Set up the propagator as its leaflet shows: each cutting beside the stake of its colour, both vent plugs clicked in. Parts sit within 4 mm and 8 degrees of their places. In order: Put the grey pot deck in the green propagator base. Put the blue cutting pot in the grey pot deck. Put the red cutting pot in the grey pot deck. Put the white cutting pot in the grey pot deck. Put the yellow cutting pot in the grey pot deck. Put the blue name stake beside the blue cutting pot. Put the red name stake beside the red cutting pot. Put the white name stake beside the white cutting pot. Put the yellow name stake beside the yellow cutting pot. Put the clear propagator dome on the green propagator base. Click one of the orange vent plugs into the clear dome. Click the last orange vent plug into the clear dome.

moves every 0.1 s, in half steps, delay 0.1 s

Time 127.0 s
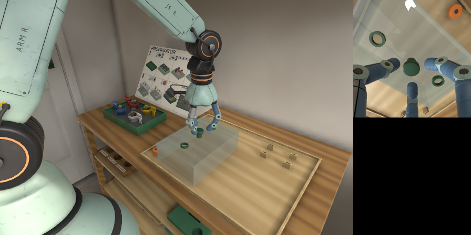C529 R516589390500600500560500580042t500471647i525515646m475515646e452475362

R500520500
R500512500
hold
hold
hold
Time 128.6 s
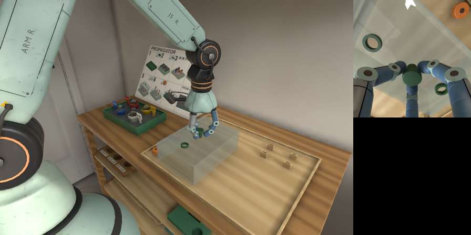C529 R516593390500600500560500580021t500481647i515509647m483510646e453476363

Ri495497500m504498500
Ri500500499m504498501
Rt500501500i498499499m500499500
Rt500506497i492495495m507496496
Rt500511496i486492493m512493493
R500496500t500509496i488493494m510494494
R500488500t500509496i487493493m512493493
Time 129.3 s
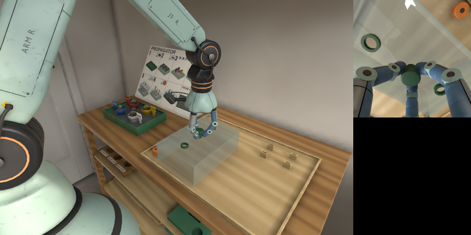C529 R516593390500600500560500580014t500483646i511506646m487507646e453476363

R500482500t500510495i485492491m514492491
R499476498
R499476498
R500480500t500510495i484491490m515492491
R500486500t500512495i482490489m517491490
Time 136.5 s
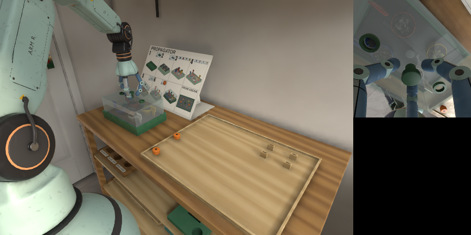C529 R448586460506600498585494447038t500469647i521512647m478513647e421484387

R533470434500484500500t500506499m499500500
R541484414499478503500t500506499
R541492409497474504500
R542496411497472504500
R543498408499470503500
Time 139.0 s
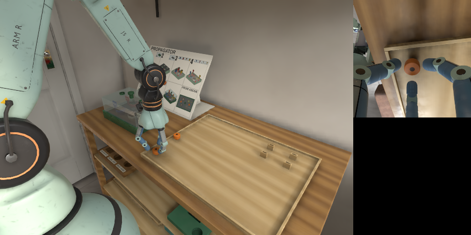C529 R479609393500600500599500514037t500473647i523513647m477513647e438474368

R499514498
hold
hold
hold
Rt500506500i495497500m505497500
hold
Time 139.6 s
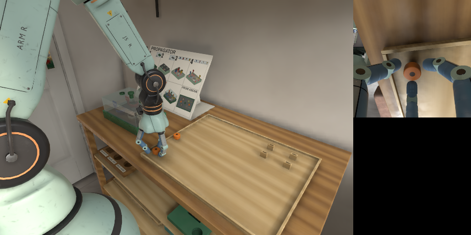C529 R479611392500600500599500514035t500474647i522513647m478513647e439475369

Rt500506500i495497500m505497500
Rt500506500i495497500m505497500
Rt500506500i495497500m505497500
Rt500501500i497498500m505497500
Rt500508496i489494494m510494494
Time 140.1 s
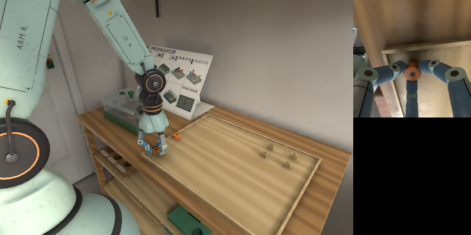C529 R479611392500600500599500514023t500481648i517510648m483509648e439475369

Rt500516491i480488487m520489487
Rt500523487i473485480m527485480
Rt500521488i474485482m526486482
R500494500
R500486500
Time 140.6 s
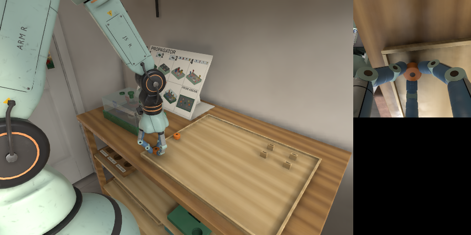C529 R479611392500600500599500514019t500483646i516509646m485508646e439475369

R500478500t500520489
R501476502
R500484500
R500494500
R500498500
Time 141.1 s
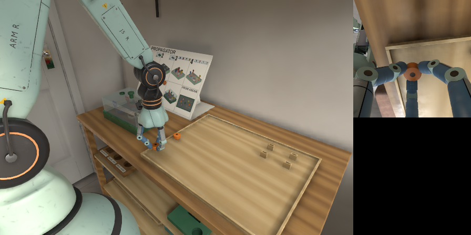C529 R479606392500600500599500514019t500483646i516509646m485508646e436473366

hold
hold
R499476503
R499450507
R495430516
R489420530
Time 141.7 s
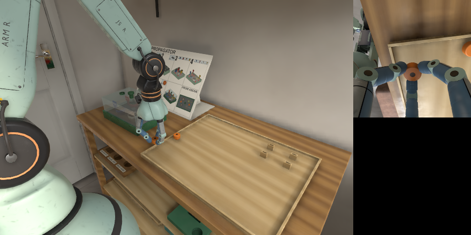C529 R478596394500600500599500514019t500483646i516509646m485509646e430469361

R482424552
R477436570500500500500
R473456583
R470474591502500499500
R469488597
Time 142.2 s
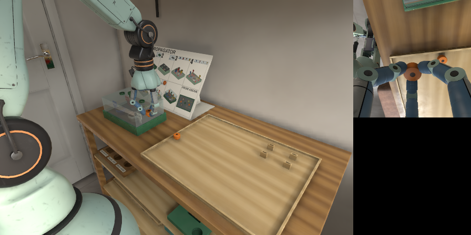C529 R472581414501600500599499514019t500483646i516509646m485509646e424469360

R467496598503500501500
R469502597
R468506595503500501500
R471508584
R476510571
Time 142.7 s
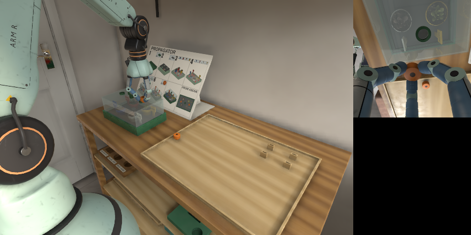C529 R464581438501600501599499514019t500483646i516509646m485509646e425474371

R483512551
R490514532
R495510516
R498504505502500499500
hold
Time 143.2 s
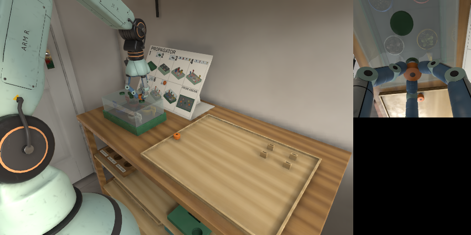C529 R460583448501600502599499514019t500483646i516509646m485509646e426479379

hold
R502504499
R502508499
R502510499
R500510500
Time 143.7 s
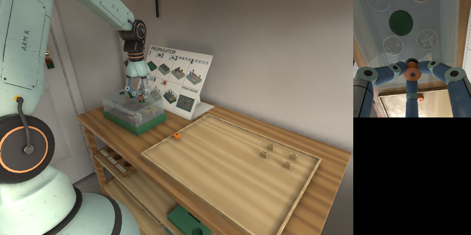C529 R461584448501600502599499514019t500483646i516509646m485509646e426479379

R499510498
R499512498
R500514500
R500516500
R500518500
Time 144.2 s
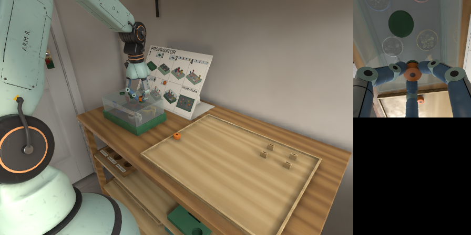C529 R461586448501600502599498514019t500483646i516509646m485508646e426479380

R499518498
R499514498
Ri475483482m526487483
R500506500
R500502500
R500498500
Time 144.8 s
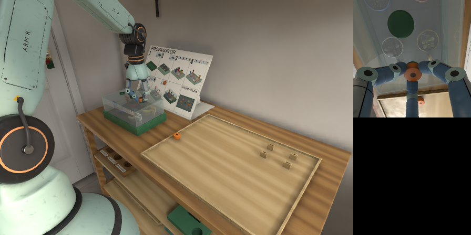C529 R461587448501600502599498514019t500483646i516509646m485509646e426479380

R500494500
hold
hold
hold
R499502498
R499506498
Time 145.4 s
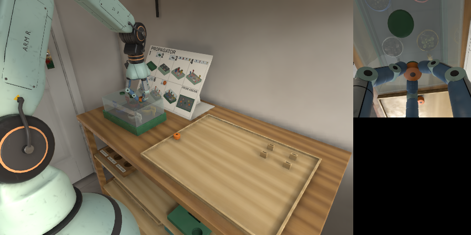C529 R460586448501600502599499514019t500483646i516509646m485509646e426479380

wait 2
Rt500515493i479488488m520490489
Rt500505498i493495497m507496497
R500500500t500499500i501500500m499500500
Rt500497500i503501500m498501500
Rt500496500i503502500m497502500
hold
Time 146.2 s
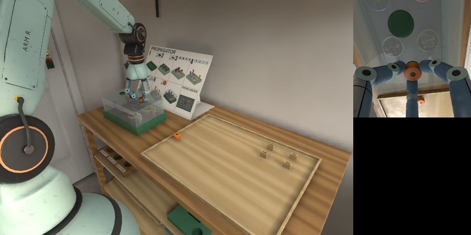C529 R460587448501600502599498514025t500480646i519511647m483510646e426479380

hold
Rt500499500m498501500
Rt500499500
Rt500499500
Rt500499500
Rm499500500
Rt500499500
R502498499t500497500i503502499m497501500
R505482497
R511466490
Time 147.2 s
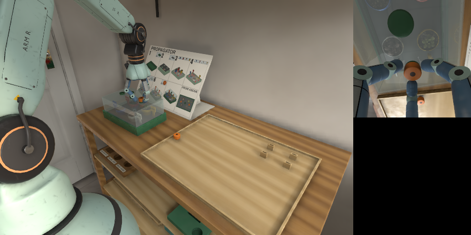C529 R461585448501600502599499514035t500474646i522513646m478512647e426479379

R532468470500496500500i501501500m499501500
R555480449498492501500
R569490438498490501500
R573496436500490500500
R571502437498490501500
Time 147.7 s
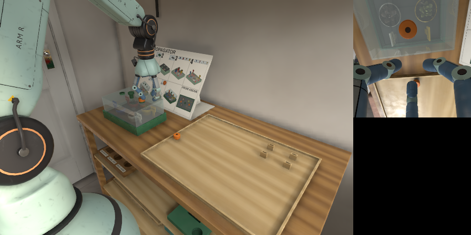C529 R474580436501600502598499520037t500474646i523513646m477513647e429475373

R569508438497488499500
R570522440497488499500
R561536444498490501500
R554556452497492499500
R542570463499494498500
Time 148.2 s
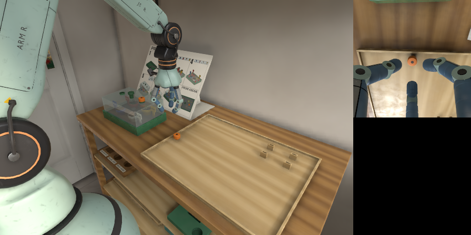C529 R492586419499600501595500530037t500474646i523513646m477513647e437475370

R527572477499496498500
R512564487
R504550495
R501534497
R500518500
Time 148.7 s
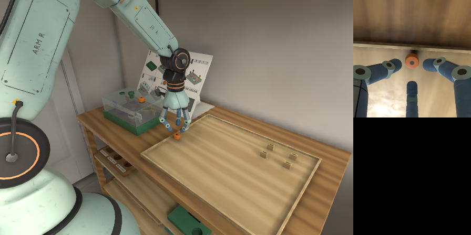C529 R497604414500600500595500532037t500474646i523513646m477513647e447481376

hold
R500500500
hold
R500502500
R500514500
R500528500
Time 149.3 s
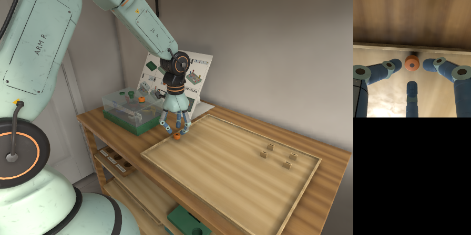C529 R497605414500600500595500532037t500474646i523513646m477513647e447482376

R500530500
R500524500
R500514500
hold
hold
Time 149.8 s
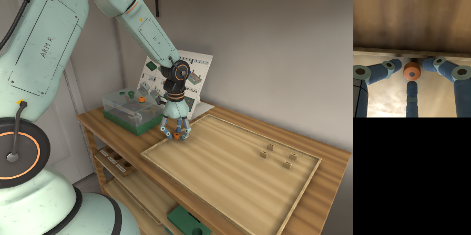C529 R497611414500600500595500532037t500474646i523513646m477513647e449485379

hold
Rt500504500i497498500m504498500
hold
Rt500504500i497498500m504498500
Rt500504500i497498500m504497500
Rt500504500i497498500m504497500
Rt500504500i497498500m504497500
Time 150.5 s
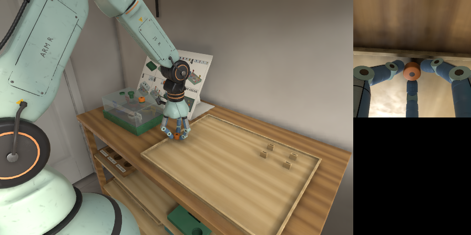C529 R497611414500600500595500532026t500479646i519511646m482510647e449485379

Rt500504500i496498500m505498500
Rt500501500i499500500m502499499
Rt500508496i490494495m511494494
Rt500516492i480488488m521488487
Rt500520489i474485483m526485482
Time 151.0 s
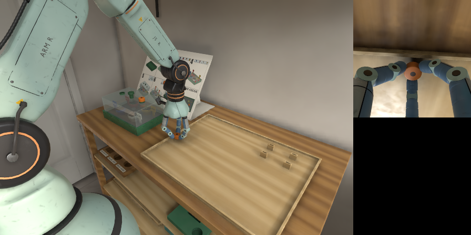C529 R497611414500600500595500532020t500483646i517510646m485509646e449485379

hold
R500494500t500517491i478488486m522487486
R500484500t500513494i482490490m517490490
R500478500
R498478501
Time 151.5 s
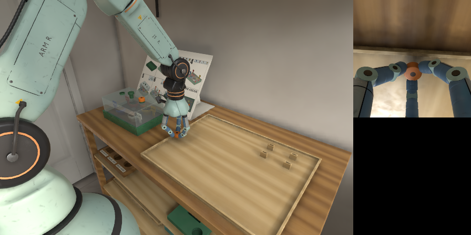C529 R497608414500600500595500532020t500483646i517509646m485508646e448483378

R500484500t500513493
R500492500
hold
hold
R498478501
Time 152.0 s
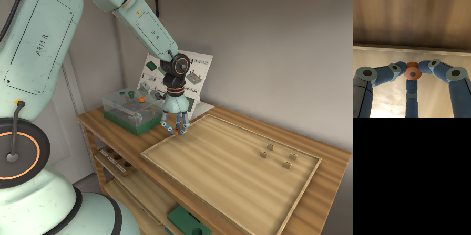C529 R497606414500600500595500532020t500483646i517509646m485508646e447482377

R497452504
R491428509
R481416516
R469414527t500514493i481490489m519490489
R456422538t500516492i479488487m521488487
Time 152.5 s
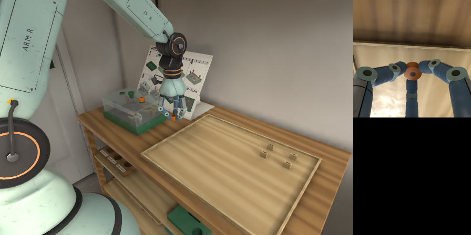C529 R494589417501600500595499532020t500483646i517509646m485508646e441477372

R446438548t500518491i476487485m523487485
R435452558t500519490i475486484m524486484
R431470562
R426480567502500499500t500517491i478488486m522488486
R426490567t500518490i477487485m523487485
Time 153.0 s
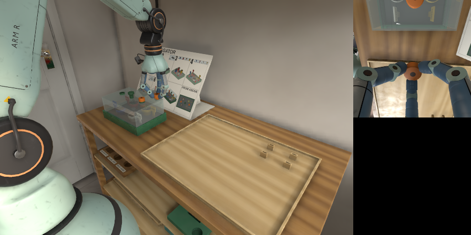C529 R477575432501600500595499532019t500483646i516509646m485508646e430473370

R426496567t500516492i479488487m521489487
R426500567t500518491i477487485m523487485
R424502568503500501500t500519490i476486484m525486484
R425504565
R425506565502500499500
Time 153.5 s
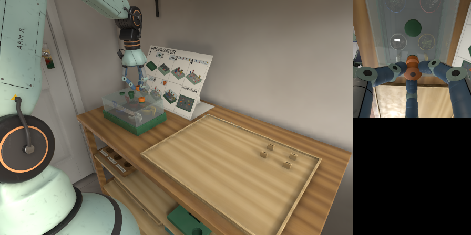C529 R456574451502600501595498532019t500483646i516509646m485508646e424477376

R426510567
R430514565t500517491i478487486m522488486
R439522556t500519490i475486484m524487484
R452528542
R469530527
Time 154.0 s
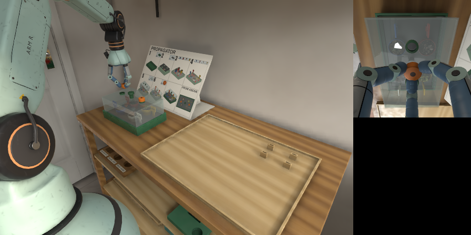C529 R436579469502600501595497532019t500483646i517509646m485508646e418486389

R487528514t500517491i478488486m521488486
R494518505t500515493i481489489m519489489
Rt500513494i483490490m517491490
R499500498502500499500
hold
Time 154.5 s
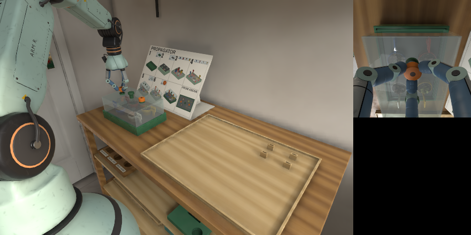C529 R434583471502600502595497532020t500482646i517509646m485508646e418488391

hold
R503502501
R503506501498500501500
R502510499
R500510500
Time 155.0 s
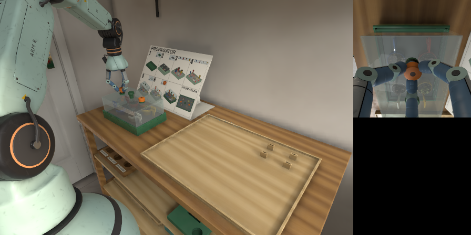C529 R434584471502600501595497532020t500482646i517509646m485508646e418488391

R500510500
R500512500t500516492i479489488m519489488
R500514500t500518491i477488486m522488486
R502516499t500519489i475486483m524487484
R502518499i475486484
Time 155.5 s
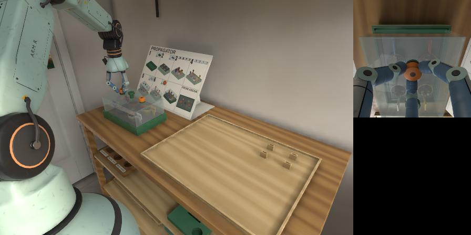C529 R434586471502600502595497532019t500483646i517509645m485508646e418489392

R500518500
R500516500
hold
R500506500
R500500500
R502496499
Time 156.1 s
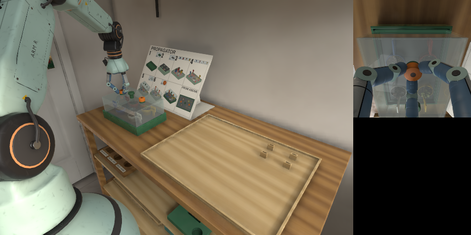C529 R434587471502600502595497532019t500483645i517509645m485508646e418489392

R500492500
Rt500513494i481490489m517490490
Rt500512495i482490490m517491491
hold
hold
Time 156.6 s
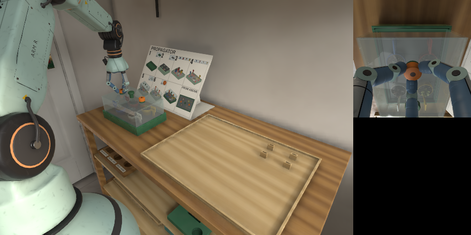C529 R434586471502600501595498532020t500482646i517509646m485508646e418489392

R502502499
R502506499
hold
R500502500t500515493i481490489m518490489
Rt500514494i482490490m517491490
hold
Rt500511495i485492492m514492492
R500500500t500504498i495497498m505497498
Rt500499500i501500500m499500500
Rt500497500i503501500m497502500
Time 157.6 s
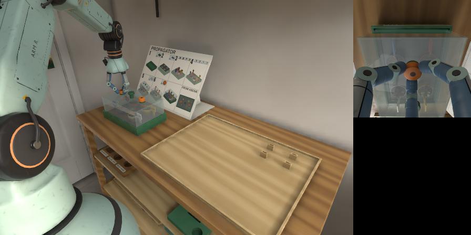C529 R434586471502600501595498532022t500481646i518510646m484508647e418489392

Rt500497500i503502500
hold
Ri500501500m497502500
Rt500498500
Ri500500501
hold
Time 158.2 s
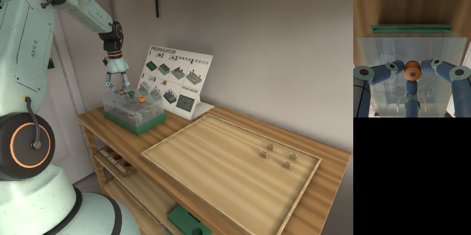C529 R434587471502600501595497532030t500477646i520512646m480511646e418489392

Rm499501500
hold
Rt500499500
R500496500t500493500i505503499m495503500
R500474500t500485500i512507499m488507500
R500450496i512507500
R499432476
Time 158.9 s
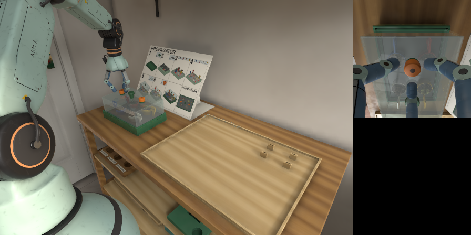C529 R434583471502600501595497532048t500467646i527515646m472516646e418488391

R496426453
R491440426
R490464411
R492480410
R493490420
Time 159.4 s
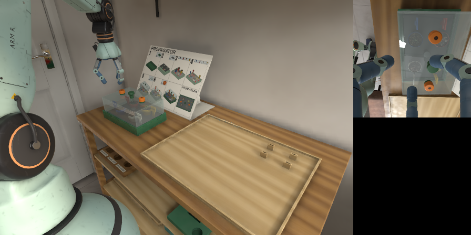C529 R433568453502600502595497532060t500462646i533519647m467519646e415476375

R493494438
R495496460
R499500480
hold
R500500500
